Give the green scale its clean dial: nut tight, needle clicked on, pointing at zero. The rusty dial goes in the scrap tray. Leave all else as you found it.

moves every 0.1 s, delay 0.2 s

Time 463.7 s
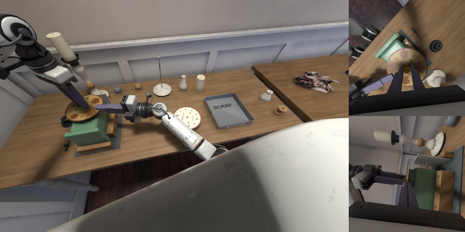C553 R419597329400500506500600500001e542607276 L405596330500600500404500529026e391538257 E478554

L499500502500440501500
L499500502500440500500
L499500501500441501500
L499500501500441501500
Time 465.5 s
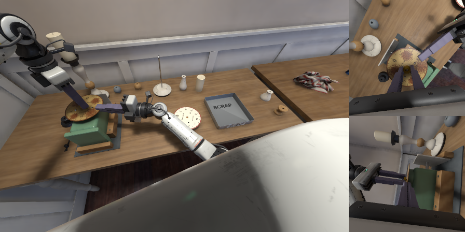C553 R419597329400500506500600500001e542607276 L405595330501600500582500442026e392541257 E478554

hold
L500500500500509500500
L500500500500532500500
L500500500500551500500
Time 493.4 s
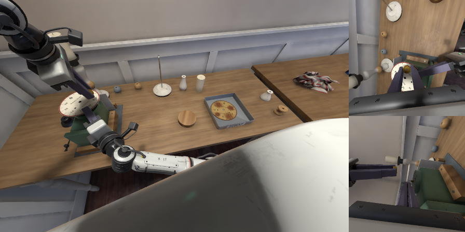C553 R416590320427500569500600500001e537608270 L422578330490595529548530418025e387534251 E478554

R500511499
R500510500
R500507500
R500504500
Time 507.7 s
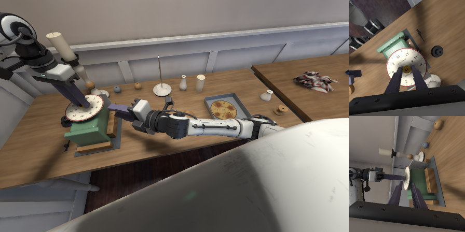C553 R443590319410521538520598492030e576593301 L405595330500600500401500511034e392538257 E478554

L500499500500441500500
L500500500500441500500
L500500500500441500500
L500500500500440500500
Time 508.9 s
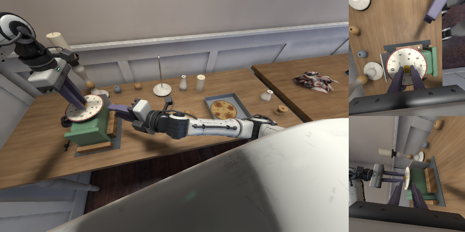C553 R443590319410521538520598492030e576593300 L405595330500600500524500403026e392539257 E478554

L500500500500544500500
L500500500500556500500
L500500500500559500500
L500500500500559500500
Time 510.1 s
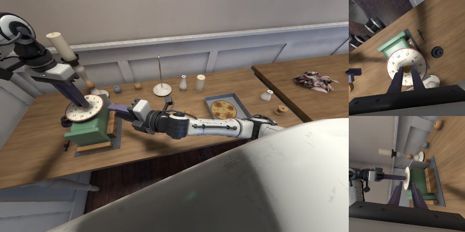C553 R443590319410521538520598492030e576593300 L405595330500600500405500530026e391538256 E478554

L500500500500559500500
L500500500500559500500
L500500500500559500500
L500500500500559500500
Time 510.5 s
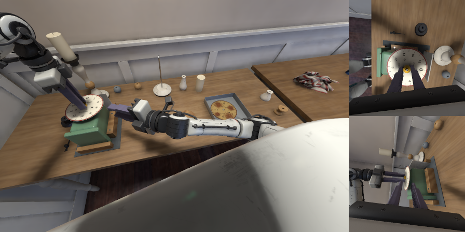C553 R443590319410521538520598492030e576593300 L405595330500600500464500593026e391537256 E478554

L500500500500560500500
L500500500500560500500
L500500500500559500500
L500500500500559500500
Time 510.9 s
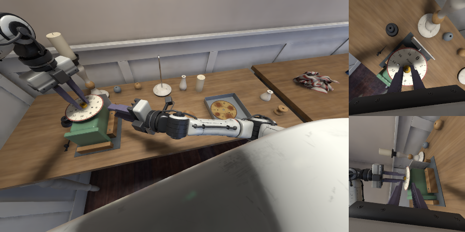C553 R443590319410521538520598492030e576593300 L405595330500600500551500586026e391537256 E478554

L500500500500558500500
L500500500500539500500
L500500500500515500500
L500500500500503500500
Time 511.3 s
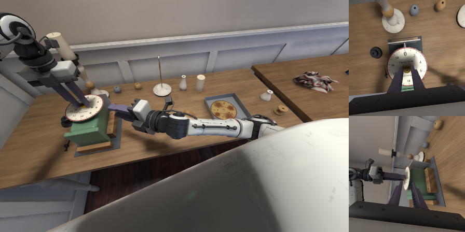C553 R443590319410521538519598492030e576593300 L405595330500600500599500515026e391536256 E478554

hold
L500500500500500500510
L500500500500500500508
hold
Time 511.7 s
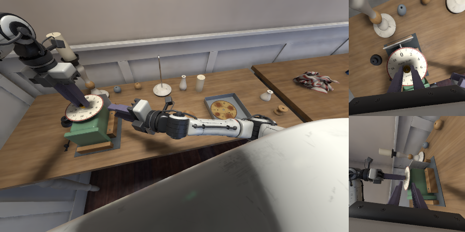C553 R443590319410521538520598492030e576593300 L405595330500600500600500501026e391536256 E478554

hold
L500500500500498500500
L500500500500480500500
L500500500500456500500
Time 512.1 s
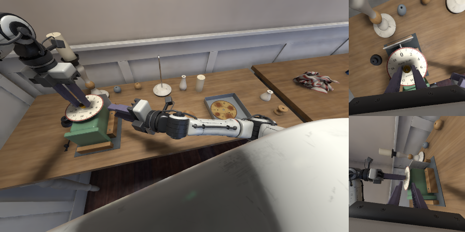C553 R443590319410521538520598492030e576593300 L405595330500600500600500502034e391536256 E478554

L500500500500444500500
L500500500500441500500
L500500500500441500500
L500500500500441500500
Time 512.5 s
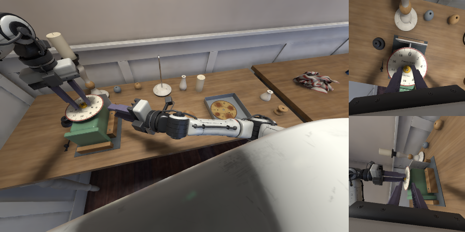C553 R443590319410521538520598492030e576593300 L405595330500600500578500562034e391536256 E478554

L500500500500441500500
L500501500500441500500
L500501500500441500500
L500500500500441500500
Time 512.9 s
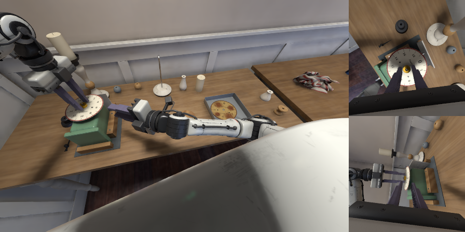C553 R443590319410521538520598492030e576593300 L405595330500600500500500600034e391537257 E478554

L500500500500440500500
L500500500500440500500
L500500500500441500500
L500500500500441501500
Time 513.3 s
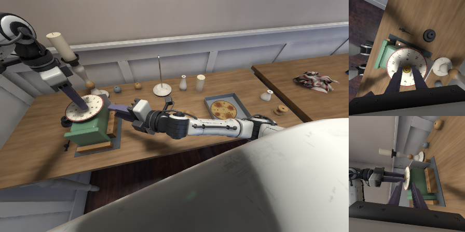C553 R443590319410521538520598492030e576593300 L405595330500600500422500562034e392537257 E478554

L500500500500441501500
L500500500501441500500
L500500500501441500500
L500500500500441500500
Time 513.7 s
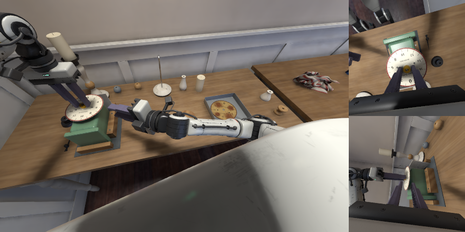C553 R443590319410521538519598492030e576593300 L405595330500600500403500478034e392538257 E478554

L500500500500441500500
L500500500500441500500
L500500499500441500500
L500500500500442500466
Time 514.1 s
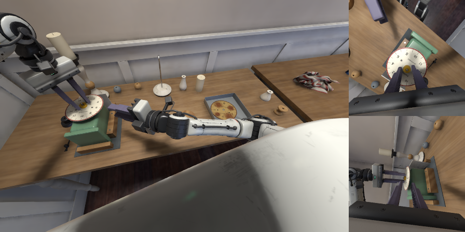C553 R443590319410521538519598492030e576593300 L405595330500600500457500410034e392539257 E478554

L500500500500461500500
L500500500500485500500
L500500500500497500500
hold
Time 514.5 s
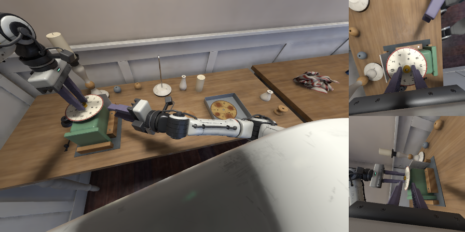C553 R443590319410521538520598492030e576593300 L405595330500600500523500403034e392540257 E478554

hold
L500500500500502500500
L500500500500520500500
L500500500500544500500
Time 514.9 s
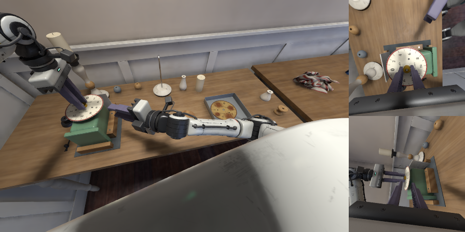C553 R443590319410521538520598492030e576593300 L405595330500600500524500403026e392540257 E478554

L500500500500556500500
L500500500500559500500
L500500500500559500500
L500500500500559500500
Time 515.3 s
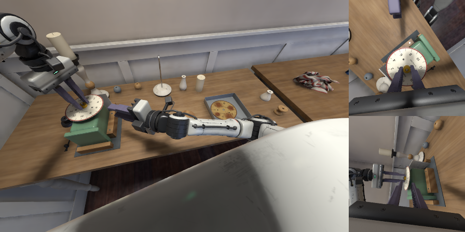C553 R443590319410521538520598492030e576593300 L405595330500600500460500409026e392539257 E478554

L500500500500559500500
L500500500500559500500
L500500500500560500500
L500500500500560500500
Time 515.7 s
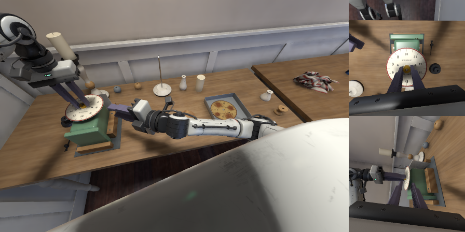C553 R443590319410521538520598492030e576593300 L405595330500600500403500474026e392539257 E478554

L500500500500559500500
L500500500500559500500
L500500500500559500500
L500500500500559500500
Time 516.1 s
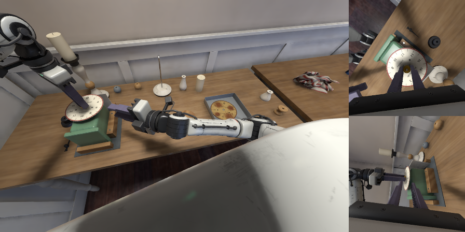C553 R443590319410521538520598492030e576593300 L405595330500600500420500560026e391538256 E478554

L500500500500559500500
L500500500500559500500
L500500500500560500500
L500500500500560500500
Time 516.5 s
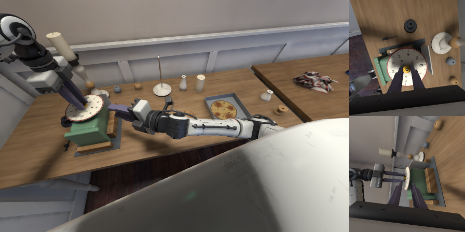C553 R443590319410521538520598492030e576593300 L405595330500600500497500600026e391537256 E478554

L500500500500559500500
L500500500500559500500
L500500500500559500500
L500500500500558500500
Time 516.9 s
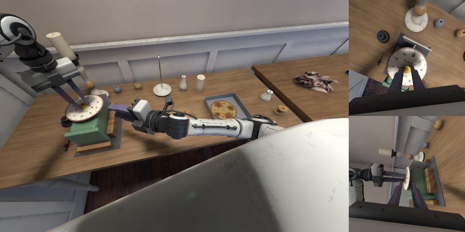C553 R443590319410521538520598492030e576593300 L405596330500600500576500565025e391537256 E478554

L500500500500539500500
L500500500500515500500
L500500500500503500500
hold
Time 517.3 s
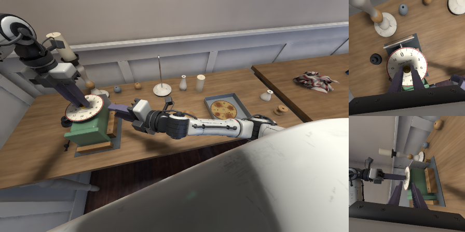C553 R443590319410521538519598492030e576593300 L405596330500600500600500502025e391536256 E478554

L500500500500500500510
L500500500500500500509
hold
hold
L500500500500498500500
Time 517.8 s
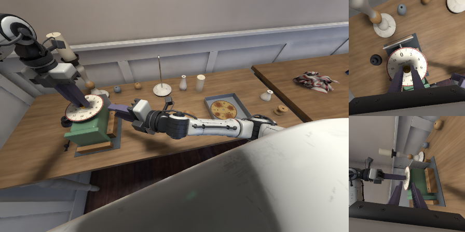C553 R443590319410521538520598492030e576593300 L405596330500600500600500501031e391536256 E478554

L500500500500480500500
L500500500500456500500
L500500500500444500500
L500500500500442500500
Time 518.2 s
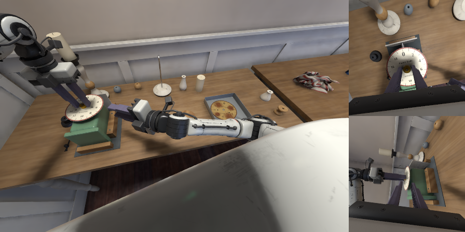C553 R443590319410521538520598492030e576593300 L405596330500600500597500523035e391536256 E478554

L500500500500441500500
L500500500500440500500
L500500500500441500500
L500500500500441500500
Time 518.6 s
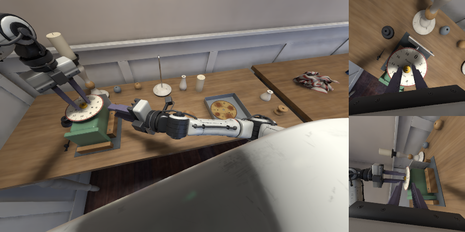C553 R443590319410521538520598492030e576593300 L405595330500600500543500590035e391537256 E478554

L500500500500441500500
L500500500500441500500
L500500500500441500500
L500500500501441500500
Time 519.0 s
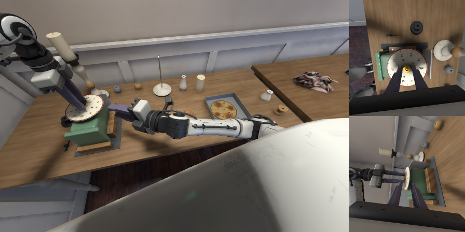C553 R443590319410521538520598492030e576593300 L405595330500600500457500590035e392537257 E478554

L500500500501441500500
L500500500500440500500
L500500500500440500500
L500500500500441500500
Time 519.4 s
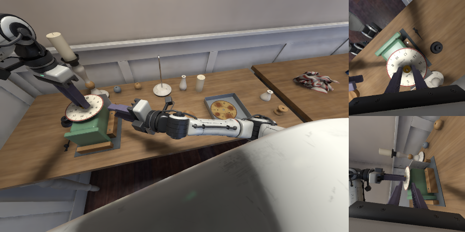C553 R443590319410521538520598492030e576593301 L405595330500600500403500522035e391538256 E478554

L500500500500441500500
L500500500500441500500e500497501
L500500500500441500500
L500500500500441500500
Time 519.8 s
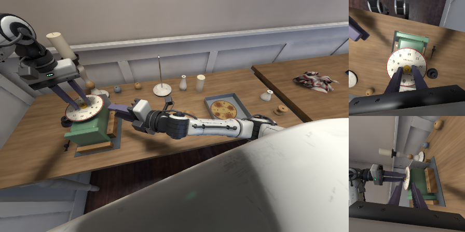C553 R443590319410521538520598492030e576593301 L405595330500600500422500437035e392539257 E478554

L500500500500441500500
L500500500500442500466
L500500500500461500500
L500500500500485500500
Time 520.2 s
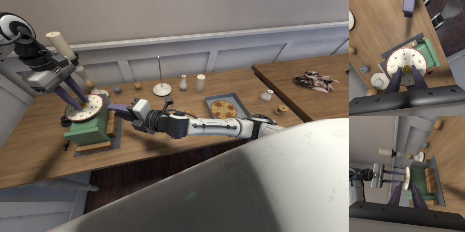C553 R443589319410521538519598492030e576592301 L405595330500600500500500400035e392538257 E478554

hold
L500500500500501500500
L500500500500520500500
L500500500500544500500
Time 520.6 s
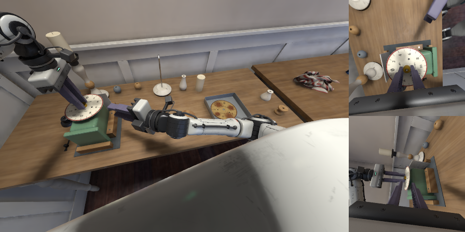C553 R443589319410521538519598492030e576592301 L405595330500600500524500403026e392538257 E478554

L500500500500556500500
L500500500500559500500
L500500500500560500500
L500500500500559500500
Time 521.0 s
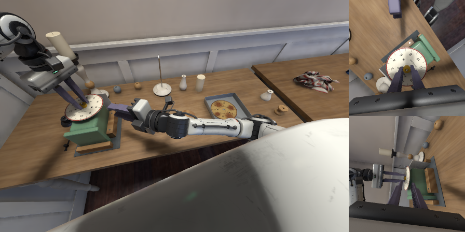C553 R443589319410521538520598492030e576592301 L405595330500600500460500408026e392538257 E478554

L500500500500559500500
L500500500500559500500
L500500500500559500500
L500500500500559500500
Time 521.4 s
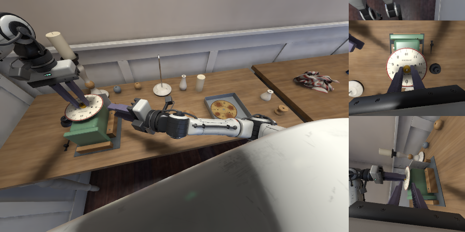C553 R443589319410521538520598492030e576592301 L405595330500600500403500475026e391537256 E478554

L500500500500560500500
L500500500500560500500
L500500500500559500500
L500500500500559500500
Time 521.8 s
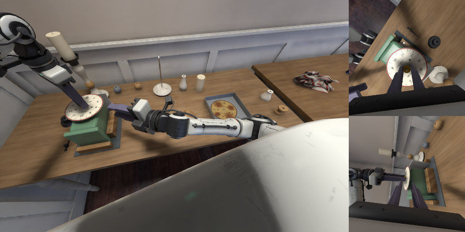C553 R443589319410521538520598492030e576592301 L405595330500600500420500560026e391537256 E478554

L500500500500559500500
L500500500500559500500
L500500500500559500500
L500500500500560500500
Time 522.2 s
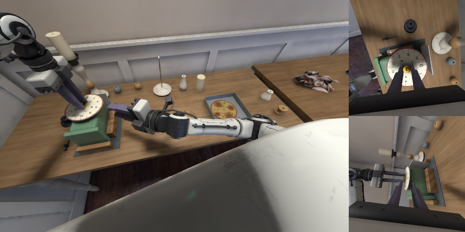C553 R443589319410521538519598492030e576592301 L405595330500600500497500600026e391536256 E478554

L500500500500560500500
L500500500500559500500
L500500500500559500500
L500500500500558500500
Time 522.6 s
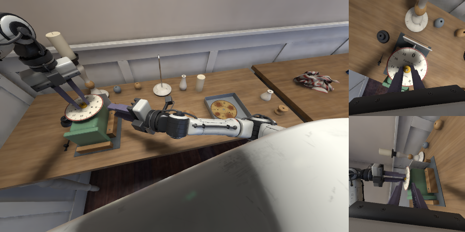C553 R443589319410521538519598492030e576592301 L405595330500600500576500565026e391536256 E478554

L500500500500539500500
L500500500500515500500
L500500500500503500500
hold
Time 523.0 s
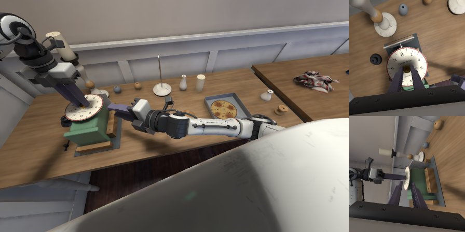C553 R443589319410521538520598492030e576592301 L405595330500600500600500502026e391536256 E478554

L500500500500500500510
L500500500500500500509
hold
hold
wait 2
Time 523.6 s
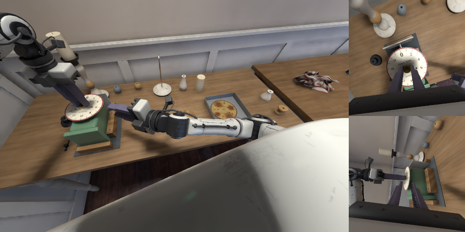C553 R443589319410521538520598492030e576592301 L405595330500600500600500501034e391536256 E478554

L500500500500498500500
L500500500500480500500
L500500500500458500500
L500500500500446500500
L500500500500443500500
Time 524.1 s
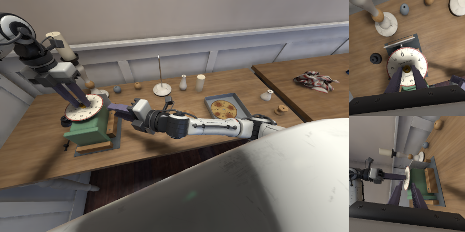C553 R443589319410521538520598492030e576592301 L405595330500600500599500514035e391536256 E478554

L500500500500443500500
L500500500500443500500
L500500500500442500500
L500500500500442500500
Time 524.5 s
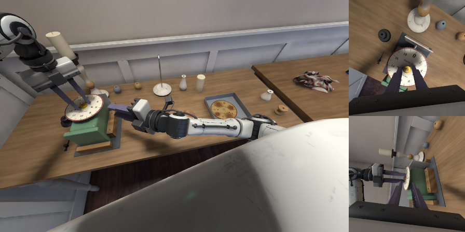C553 R443589319410521538520598492030e576592301 L405595330500600500556500583035e391536257 E478554

L500500500501443500500
L500500500501443500500
L500500500500443500500
L500501500500443500500
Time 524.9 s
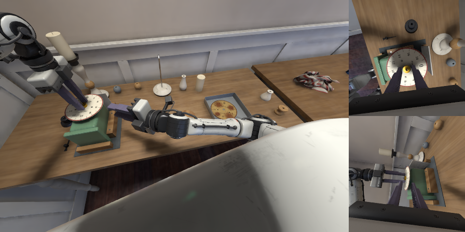C553 R443589319410521538520598492030e576592301 L405595330500600500473500596035e391537256 E478554

L500501500500443500500
L500500500500442500500
L500499500500442500500
L500500500500443500500
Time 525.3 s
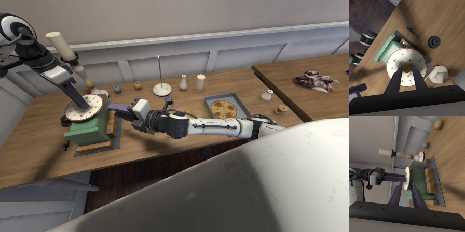C553 R443589319410521538519598492030e576592301 L405595330500600500409500541035e391537256 E478554

L500500500500443500500
L500500500500443500500
L500500500500443500500
L500500500500443500500
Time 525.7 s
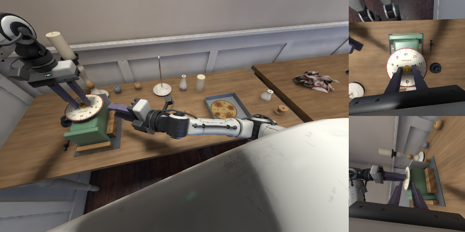C553 R443589319410521538520598492030e576592301 L405595330500600500410500457035e392538257 E478554

L500500500500442501500
L500500500500442501500
L501500500500443500500
L500500500500443500500
